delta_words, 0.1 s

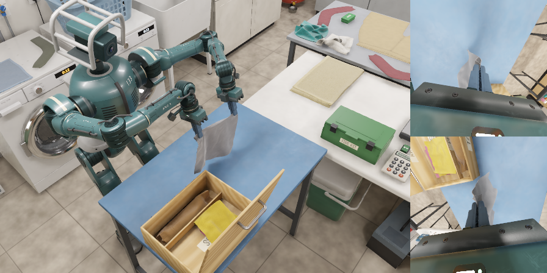R -61 1021 1008, 21 96 -17, -71 27 65, 2. L 88 1053 1171, 20 96 -18, 72 -27 -64, 2. Base. Camera 2084, -3 72 70, 100 4 0

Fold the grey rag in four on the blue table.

R right 28 up 8 near 14 tipnear 2 tipright 2 close 1 L right 27 up 8 near 13 tipnear 2 tipright 2 close 2 B500500500
